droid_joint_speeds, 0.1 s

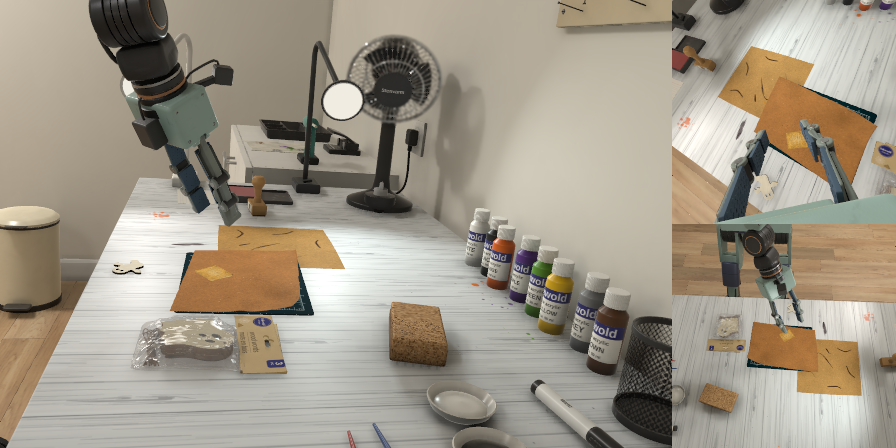R joints -15 29 -2 134 123 18 35, 462 173 106, 37 35 -86, 63 -78 -4, 56. Torso joints 347. Camera 442 -683 322, 22 94 -26, 97 -20 10

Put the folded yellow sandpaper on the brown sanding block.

[-0.61, 0.55, -0.53, -0.10, 1.05, 0.28, -0.39, 0.59, 0.000]
